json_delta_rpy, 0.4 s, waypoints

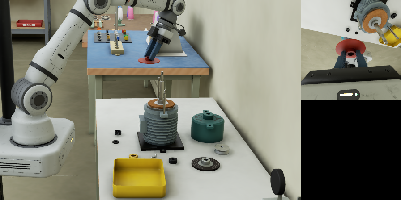R 442 348 1050, -40 -24 -88, 53 -85 -1, 29. Base. Camera 558 -1609 1531, -5 95 -32, 100 7 3

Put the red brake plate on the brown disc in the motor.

{"arm": {"position": {"x": 48.6, "y": -81.2, "z": 9.7}, "rotation": {"roll": -0.3, "pitch": 0.0, "yaw": -18.2}, "grip": 0.16}, "base": {"forward": -0.1, "left": 0.0, "turn_left": 0.0}}
